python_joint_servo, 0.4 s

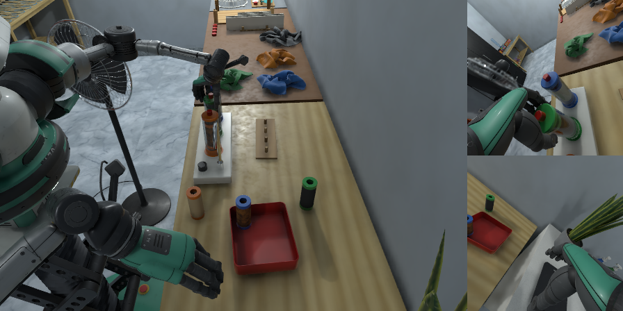R joints 73 80 -56 134 -112 80 -127, 421 -251 304, 0 0 -100, 100 0 0, 96, tips 15 -12 123, 21 106 124, 4 106 125, -13 107 122, -28 104 102. L joints 80 69 -82 93 62 -116 139, 424 479 186, -1 0 -100, 50 -87 -1, 57, tips 14 -10 125, 21 -83 125, 3 -81 125, -13 -75 122, -28 -76 110. Torso joints 313. Base. Camera 532 -521 806, -3 75 -66, 100 0 -4
right.servo_j([1.273, 1.400, -0.974, 2.334, -1.956, 1.391, -2.222])
right.gripper.move(0.096)
right.move_thumb(0.015, -0.012, 0.123)
right.move_index(0.021, 0.106, 0.124)
right.move_middle(0.004, 0.106, 0.125)
right.move_ring(-0.013, 0.107, 0.122)
right.move_little(-0.028, 0.104, 0.102)
left.servo_j([1.399, 1.213, -1.438, 1.628, 1.082, -2.016, 2.425])
left.gripper.move(0.057)
left.move_thumb(0.014, -0.010, 0.125)
left.move_index(0.021, -0.083, 0.125)
left.move_middle(0.003, -0.081, 0.125)
left.move_ring(-0.013, -0.075, 0.122)
left.move_little(-0.028, -0.076, 0.110)
torso.move(0.313)
base.move(0.000, 0.000, 0.000)

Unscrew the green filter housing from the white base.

left.servo_j([1.398, 1.239, -1.444, 1.675, 1.046, -1.980, 2.353])
left.gripper.move(0.069)
left.move_thumb(0.015, -0.003, 0.124)
left.move_index(0.021, -0.089, 0.126)
left.move_middle(0.004, -0.088, 0.125)
left.move_ring(-0.013, -0.089, 0.122)
left.move_little(-0.028, -0.090, 0.109)
